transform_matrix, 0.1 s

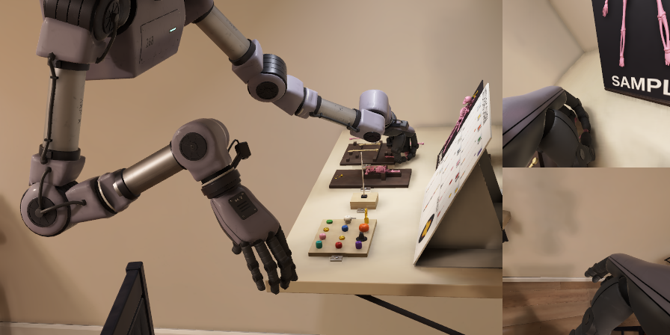R 326 -305 162, -8 23 -97, 84 -50 -19, 96, tips 15 -12 123, 26 105 124, 5 106 125, -16 106 122, -40 102 103. L 467 670 -2, 3 8 -100, -43 -90 -8, 0, tips 16 -37 108, 21 -53 109, 5 -43 70, -11 -40 62, -27 -38 56. Base. Camera 678 -1446 724, -28 91 -32, 96 26 -11
right matrix: 0.533 0.842 -0.084 0.326 0.832 -0.505 0.229 -0.305 0.150 -0.192 -0.970 0.162; gripper: 0.096; thumb: 0.015 -0.012 0.123; index: 0.026 0.105 0.124; middle: 0.005 0.106 0.125; ring: -0.016 0.106 0.122; little: -0.040 0.102 0.103
left matrix: 0.904 -0.426 0.034 0.467 -0.427 -0.901 0.078 0.670 -0.003 -0.085 -0.996 -0.002; gripper: 0.000; thumb: 0.016 -0.037 0.108; index: 0.021 -0.053 0.109; middle: 0.005 -0.043 0.070; ring: -0.011 -0.040 0.062; little: -0.027 -0.038 0.056
base: 0.000 0.000 0.000

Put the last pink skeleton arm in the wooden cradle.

left thumb: 0.016 -0.040 0.107; index: 0.021 -0.049 0.107; middle: 0.005 -0.043 0.067; ring: -0.011 -0.040 0.059; little: -0.027 -0.038 0.054
